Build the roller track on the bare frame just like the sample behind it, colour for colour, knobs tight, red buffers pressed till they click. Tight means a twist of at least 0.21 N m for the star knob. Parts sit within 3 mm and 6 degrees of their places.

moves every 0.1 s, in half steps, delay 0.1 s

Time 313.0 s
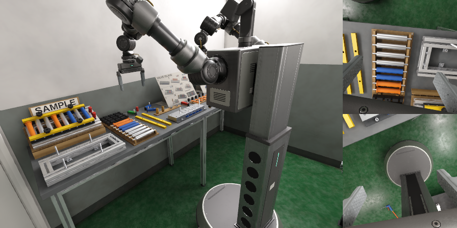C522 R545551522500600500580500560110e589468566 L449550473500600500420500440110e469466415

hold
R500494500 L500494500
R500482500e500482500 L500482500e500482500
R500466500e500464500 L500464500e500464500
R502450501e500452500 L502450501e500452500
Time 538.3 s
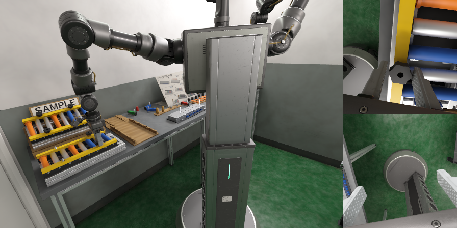C522 R630529534500600500579500439110e673430494 L405609436500600500432500573039e423484414

L500500500501380498500e514518476
L500500500501380498500
L500500500500378500500
L500500500498380499500e512520479
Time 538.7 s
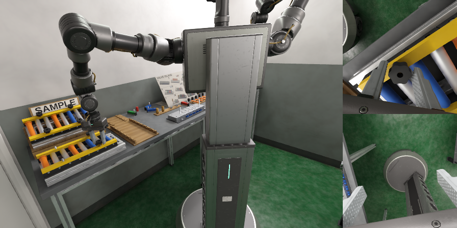C522 R630529534500600500579500439110e673429494 L405609436500600501400500498039e426487409

L502500501498378499500
L502500501500378500500
L500500500500380500500
L500498500500392500500
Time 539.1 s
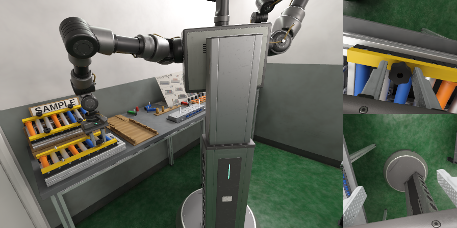C522 R630529534500600500579500439110e673429494 L405609436500600500435500424039e428491405

L500500500500416500461
L500500500500486500500
L500500500500560500500e497494505
L500500500500606500500
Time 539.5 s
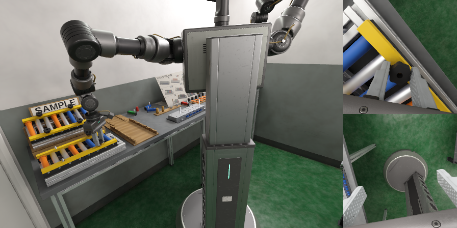C522 R630529534500600500579500439110e673429494 L405609436500600500481500402030e429493403

L500500500500618500500
L500500500500622500500
L500500500500624500500
L500500500500624500500e488484518
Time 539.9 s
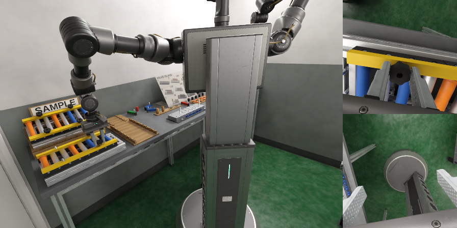C522 R630529534500600500579500439110e673429494 L405609436500600500418500443030e427489407

L502500501500624500500
L502500501500622500500
L502500501500622500500
L502500501500622500500
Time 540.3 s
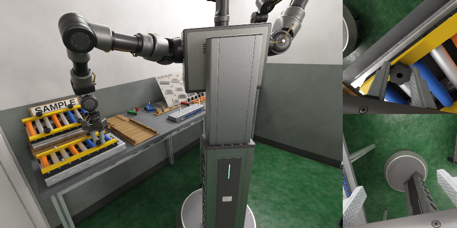C522 R630529534500600500579500439110e673429494 L405609436500600500403500524030e424486411

L502500501500622500500e488486521
L502500501500624500500
L503500499500622500500
L503500499500622500500
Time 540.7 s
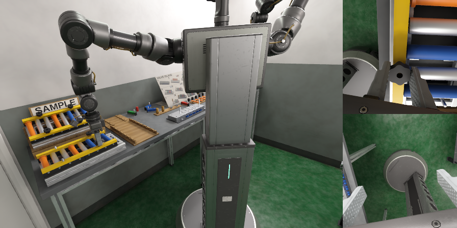C522 R629529534500600500579500439110e673429494 L405609436500600500454500589030e421483416

L503500499500622500500e489488524
L503500499500624500500
L503500499500622500500
L503500499500620500500e488490525
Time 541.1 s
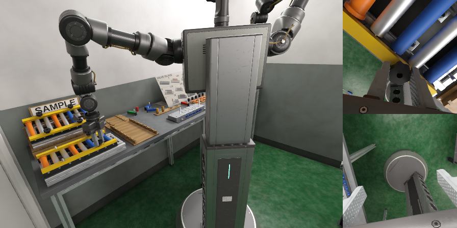C522 R629529534500600500579500439110e673430494 L405609436500600500537500593030e419480421

L503500499500622500500
L503500499500624500500e489494524
L502500497500622500500
L501500498500624500500
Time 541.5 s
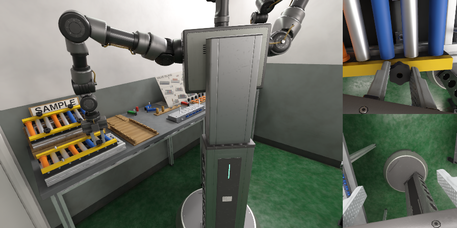C522 R630529534500600500579500439110e673430494 L405609436500600500594500534030e416478427

L501500498500620500500e488496525
L501500498500606500500
L501500498500586500500
L501500498500552500500
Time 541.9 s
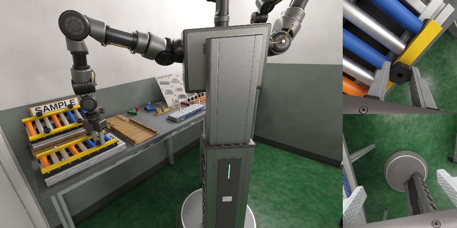C522 R630529534500600500579500439110e673429494 L405610436500600500590500456030e414477432

hold
L501500498500504500500
hold
hold
L501500498500472500510
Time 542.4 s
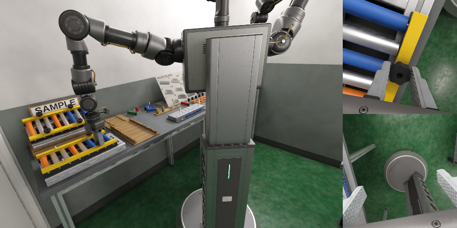C522 R630529534500600500579500439110e673429494 L405610436500600500577500436030e413477434

L501500498500442500509e508502481
L498500499500408500500
L498500499500390500500
L500500500500378500500e513506470
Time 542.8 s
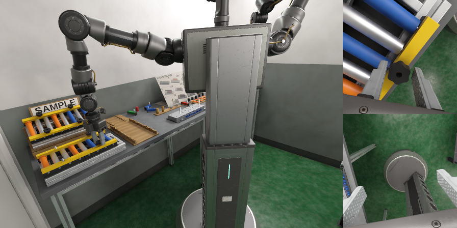C522 R630529534500600500579500439110e673429494 L405610436500600500594500467039e414478431

L501500503500376500500
L500500500500374500500
L500498500500376500500e515508471
L500498500498374499500
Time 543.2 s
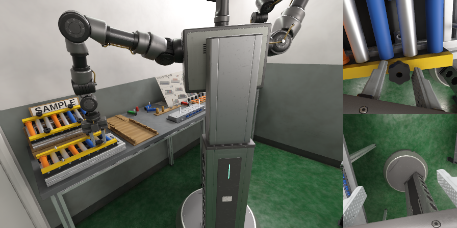C522 R630529534500600500579500439110e673429494 L405610436500600500587500548039e416479426

L502500501500376500500
L500500500500376500500e515512471
L500500500500374500500
L500500500500374500500
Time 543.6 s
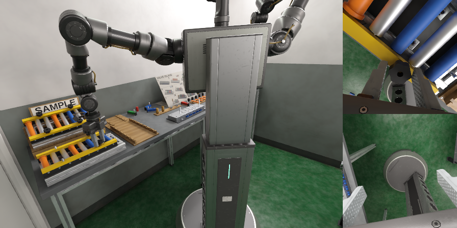C522 R630529534500600500579500439110e673429494 L405610436500600500519500598039e419481420

L501500498500376500500e515514474
L500500500500376500500
L500500500500376500500
L499500502501376498500e512520475
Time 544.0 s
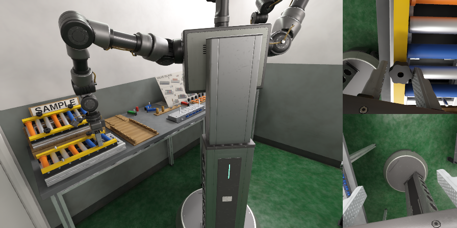C522 R630529534500600500579500439110e673430494 L405610436500600500437500578039e422483414

L500500500501374498500
L500500500500374500500
L500500500498376499500
L500498500500376500500e515520478
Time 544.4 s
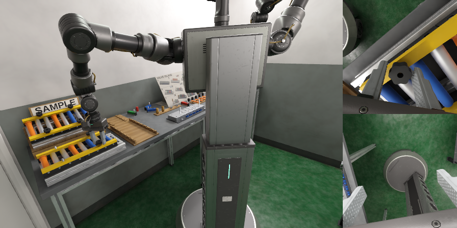C522 R630529534500600500579500439110e673429494 L405610436500600500400500502039e425487409

L500500500500376500500
L502500501500376500500
L500500500501378498500
L500500500501390498500e515522481
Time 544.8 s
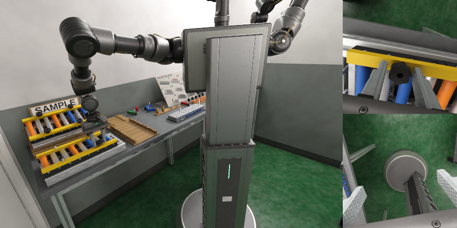C522 R630529534500600500579500439110e673429494 L405610436500600500434500425039e428491405

L500500500500414500461
L500500500500484500500
L500498500500560500500
L500500500500606500500
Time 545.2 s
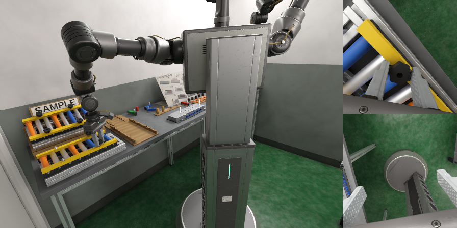C522 R630529534500600500579500439110e673430494 L405610436500600500481500402031e430494403

L500500500500620500500
L500500500500622500500e488480518
L500500500500622500500
L500500500500622500500
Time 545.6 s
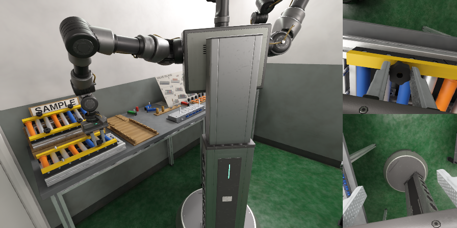C522 R630529534500600500579500439110e673430494 L405610436500600500417500444031e427490407

L500500500500624500500
L502500501500622500500e488484518
L502500501500622500500
L502500501500622500500
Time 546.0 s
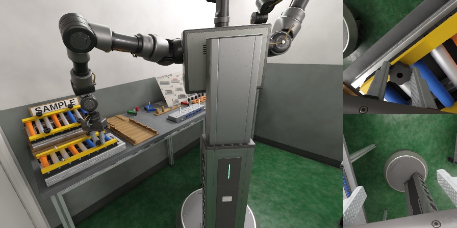C522 R630529534500600500579500439110e673430494 L405610436500600500403500525031e424486411

L502500501500624500500
L503500499500624500500
L503500499502622501500e490490518
L503500499500622500500
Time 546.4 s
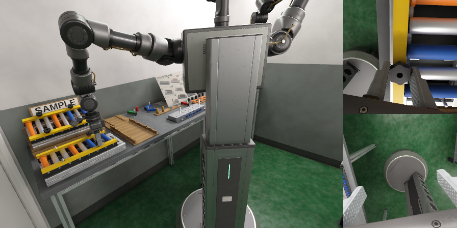C522 R630529534500600500579500439110e673429494 L405610436500600500455500589031e421483417

L503500499500624500500
L503500499500624500500e489490524
L503500499500622500500
L503500499500622500500
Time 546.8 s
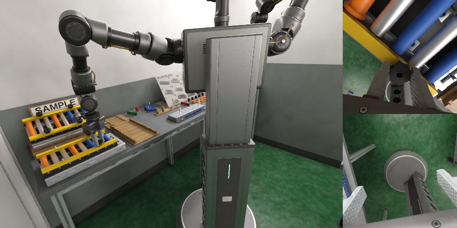C522 R630529534500600500579500439110e673429494 L405610436500600500538500593031e418480421

L503500499500622500500
L503500499501622498500e489494524
L501500498501624498500
L501500498500624500500
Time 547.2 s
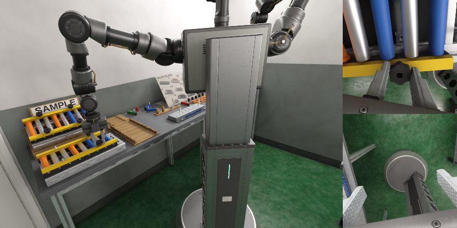C522 R629529534500600500579500439110e673430494 L405610436500600500594500534031e416479427

L501500498500620500500
L501500498500606500500e490498522
L501500498500586500500
L501500498500552500500
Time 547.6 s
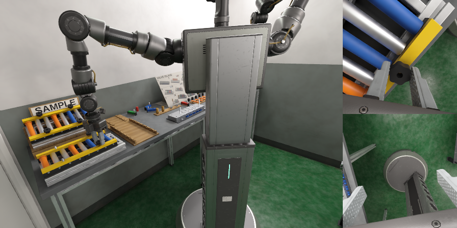C522 R629529534500600500579500439110e673430494 L405610436500600500589500455031e413478432

hold
hold
hold
L501500498500472500510
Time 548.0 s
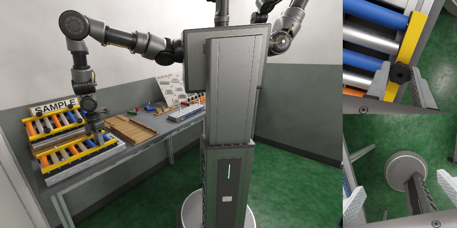C522 R630529534500600500579500439110e673429494 L405610436500600500576500435031e413477434

L501500498500442500508
L500500500500410500500e510504475
L500500500500390500500
L499500502500378500500
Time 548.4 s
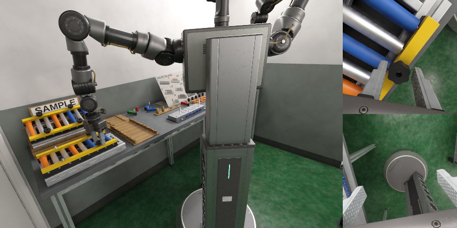C522 R630529534500600500579500439110e673429494 L405610436500600500594500466039e414478431

L500500500500374500500e514504473
L499500502500374500500
L500500500500374500500e515510467
L500498500500376500500
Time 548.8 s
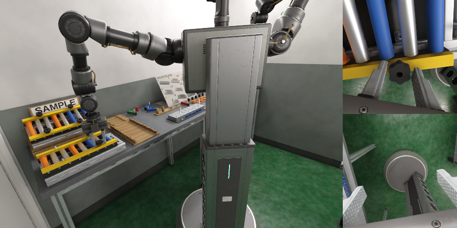C522 R630529534500600500579500439110e673430494 L405610436500600500588500548039e416479426

L500500500500374500500
L500500500500376500500e515512471
L500500500500376500500
L500500500500376500500
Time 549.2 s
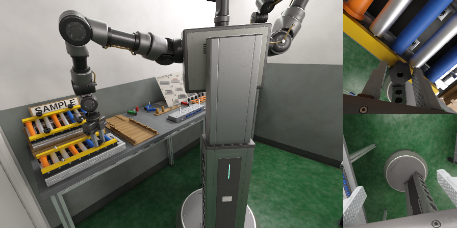C522 R630529534500600500579500439110e673429494 L405610436500600500519500598039e419481420

L501500498500374500500
L500500500500374500500e516514472
L500498500501376498500
L500500500501374498500
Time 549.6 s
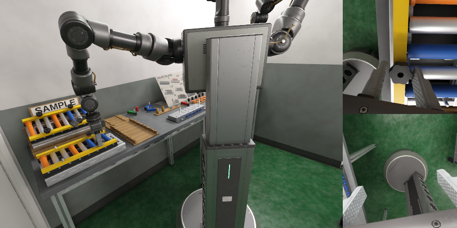C522 R630529534500600500579500439110e673429494 L405610436500600500438500578039e422484415

L500500500500376500500
L500500500498376499500e514520476
L502500501498374499500
L500500500500374500500
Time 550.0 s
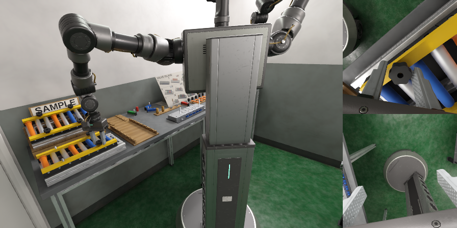C522 R630529534500600500579500439110e673430494 L405610436500600500400500503039e425487410

L500500500500376500500
L500500500500374500500
L500500500500378500500
L500500500500388500500e513522480
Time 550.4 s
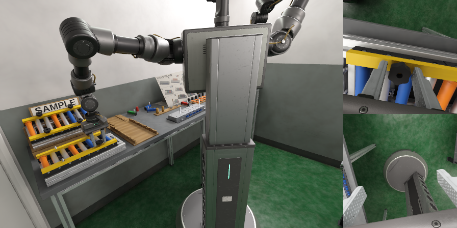C522 R630529534500600500579500439110e673430494 L405610436500600500433500426039e428491406

L500500500500414500461
L500500500500484500500
L500500500500558500500
L502500501500606500500
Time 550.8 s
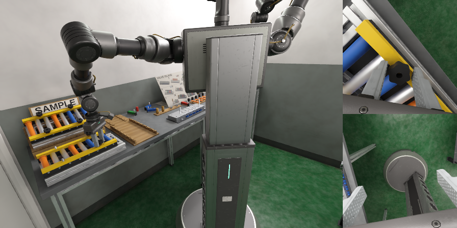C522 R630529534500600500579500439110e673429494 L405610436500600500481500402032e430494403

L500500500500620500500e489480517
L500500500500624500500
L500500500500624500500
L500500500500624500500
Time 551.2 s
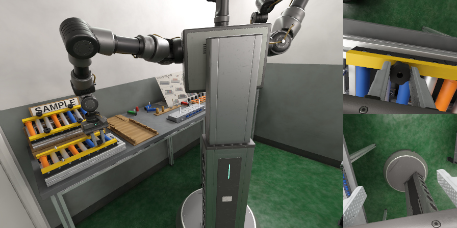C522 R630529534500600500579500439110e673429494 L405610436500600500417500444029e427490406

L500500500500622500500e488484518
L502500501500622500500
L502500501500622500500
L503500499500622500500
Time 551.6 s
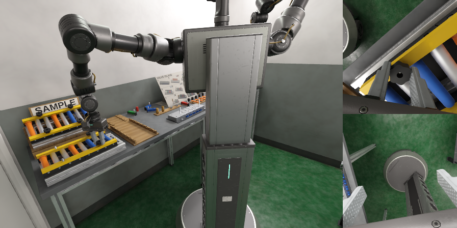C522 R630529534500600500579500439110e673429494 L405610436500600500403500525029e424487411

L503500499500622500500
L503500499500624500500e489488519
L503500499500624500500
L503500499500622500500
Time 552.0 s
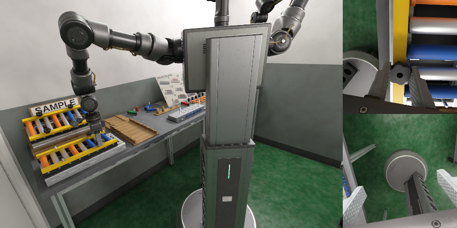C522 R629529534500600500579500439110e673429494 L405610436500600500455500589029e421483416

L503500499500622500500
L503500499500622500500
L503500499500622500500e490490522
L503500499500624500500
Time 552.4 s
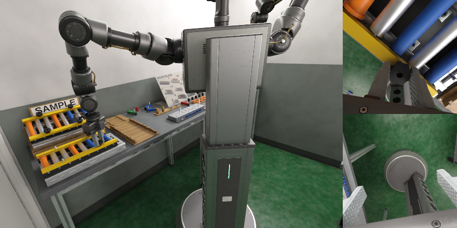C522 R629529534500600500579500439110e673429494 L405610436500600500537500593029e418481422

L503500499500624500500
L501500498500622500500
L501500498500622500500e489494524
L501500498500624500500
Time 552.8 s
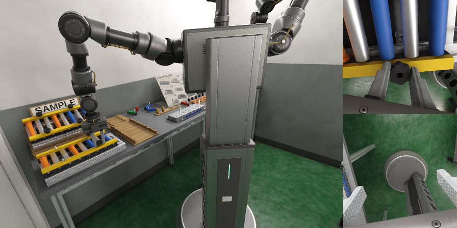C522 R630529534500600500579500439110e673429494 L405610436500600500594500533029e415479427

L501500498500620500500
L501500498500606500500
L501500498500586500500e493496517
L501500498500552500500
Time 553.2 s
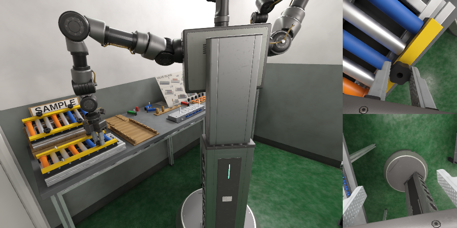C522 R630529534500600500579500439110e673429494 L405610436500600500589500454029e413478433

hold
hold
hold
L501500498500472500510
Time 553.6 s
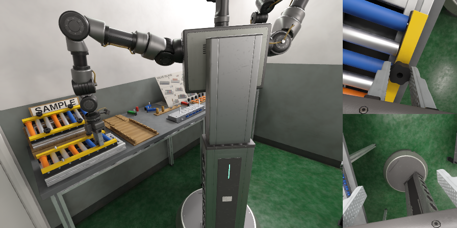C522 R630529534500600500579500439110e673429494 L405610436500600500576500435029e413478434

L501500498500442500500
L501500498501410498500e510504475
L500500500500390500500
L499500502500380500500
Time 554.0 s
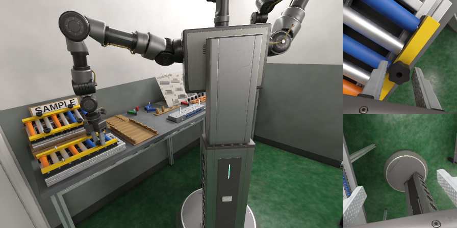C522 R630529534500600500579500439110e673429494 L405610436500600500594500465039e413478432

L499500502500378500500e515508467
L500498500500376500500
L500498500500378500500
L500500500500378500500
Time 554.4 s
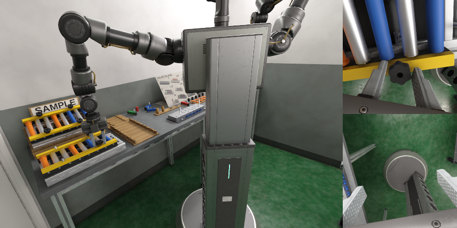C522 R630529534500600500579500439110e673429494 L405610436500600500588500547039e416479425

L500500500500378500500e514512473
L500500500500378500500
L500500500500378500500
L502500501500376500500e514514473
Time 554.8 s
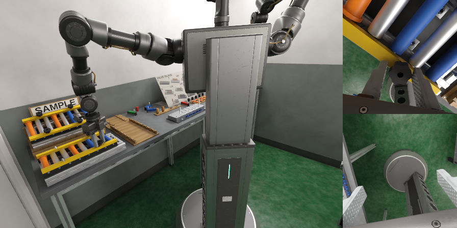C522 R630529534500600500579500439110e673429494 L405610436500600500524500597039e419481420

L502500501500376500500
L500500500500376500500
L498500499500378500500
L500500500500378500500e515518474
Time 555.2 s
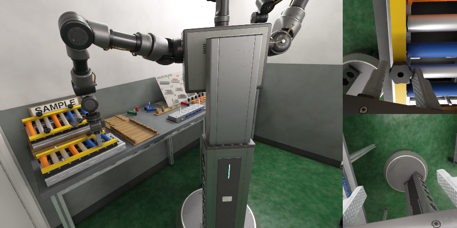C522 R630529534500600500579500439110e673429494 L405610436500600500442500581039e422484415

L502500501501380498500
L500498500501378498500
L500498500498378499500
L500500500498376499500e515522478
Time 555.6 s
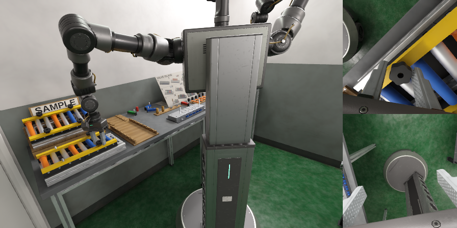C522 R630529534500600500579500439110e673429494 L405610436500600501401500511039e425487410

L500500500500380500500
L500500500500390500500
L501500498500414500461
L500500500500486500500
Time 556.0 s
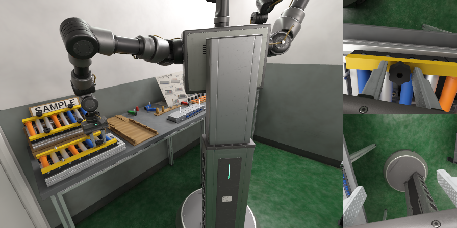C522 R630529534500600500579500439110e673430493 L405610436500600500425500434039e428491406

L499500502500558500500
L499500502500604500500
L499500502500616500500e488482518
L499500502500620500500
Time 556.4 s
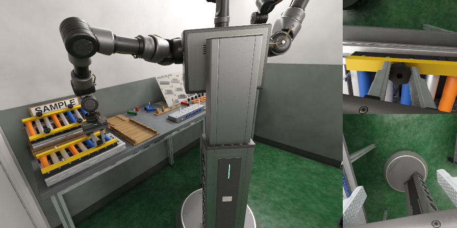C522 R630529534500600500579500439110e673430493 L405610436500600500412500452029e427490407

L502500501500622500500
L502500501500622500500
L502500501500620500500e487486520
L502500501500620500500
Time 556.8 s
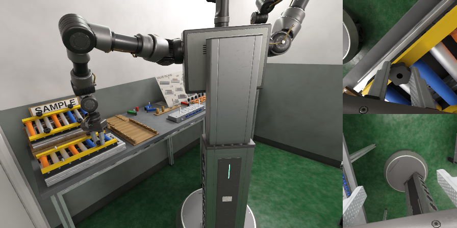C522 R629529534500600500579500439110e673430493 L405610436500600500405500533029e424486412

L503500502500620500500
L503500502500620500500
L504500501500620500500e489490519
L504500501500618500500
